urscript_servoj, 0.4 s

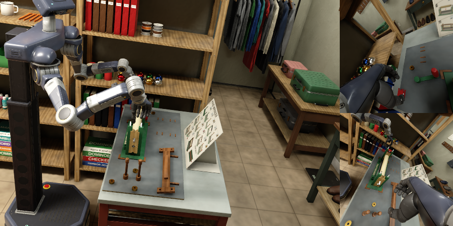R joints 50 76 -49 69 93 -103 -53, 522 -286 358, -2 0 -100, 30 95 0, 42, tips 15 18 124, 21 75 125, 3 76 125, -12 76 122, -27 78 109. L joints 80 42 -77 104 17 -81 43, 474 401 164, 0 1 -100, -81 -59 -1, 43, tips 15 -18 125, 24 -76 125, 6 -76 125, -10 -41 66, -21 -39 59. Torso joints 667. Base. Camera 584 -1648 1114, 6 89 -46, 99 1 14
servoj([0.8691, 1.3281, -0.8520, 1.2099, 1.6295, -1.7955, -0.9336]) # right
rq_move(142) # right
set_thumb([0.015, 0.018, 0.124]) # right
set_index([0.021, 0.075, 0.125]) # right
set_middle([0.003, 0.076, 0.125]) # right
set_ring([-0.012, 0.076, 0.122]) # right
set_little([-0.027, 0.078, 0.109]) # right
servoj([1.3890, 0.7295, -1.3462, 1.8065, 0.2906, -1.4222, 0.7587]) # left
rq_move(141) # left
set_thumb([0.015, -0.018, 0.125]) # left
set_index([0.024, -0.076, 0.125]) # left
set_middle([0.006, -0.076, 0.125]) # left
set_ring([-0.010, -0.041, 0.066]) # left
set_little([-0.021, -0.039, 0.059]) # left
set_torso([0.667])
set_base([0.000, 0.000, 0.0000])

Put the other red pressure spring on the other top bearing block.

servoj([0.8689, 1.3290, -0.8516, 1.2095, 1.6300, -1.7961, -0.9331]) # right
set_thumb([0.015, 0.019, 0.124]) # right
servoj([1.2723, 0.6447, -1.2867, 1.6526, 0.0274, -1.5472, 1.1407]) # left
set_middle([0.006, -0.075, 0.125]) # left
set_base([0.000, 0.000, 0.0002])
